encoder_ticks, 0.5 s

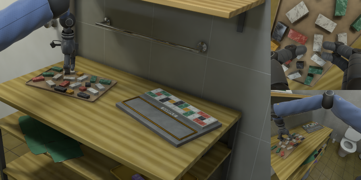R joints 111 6 -119 71 -72 29 109, 910 38 56, -1 0 -100, 71 70 -1, 36, tips 0 -34 160, 15 25 160, -15 25 160. Torso joints 541. Base. Camera -149 -1284 793, 69 57 -44, 66 -75 5
3308,2116,694,2850,1233,2372,3292,36,0,-34,160,15,25,160,-15,25,160,541,0,0,2048

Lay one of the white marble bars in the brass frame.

3297,2117,696,2840,1236,2362,3312,24,0,-25,158,15,22,160,-15,22,160,541,0,0,2048
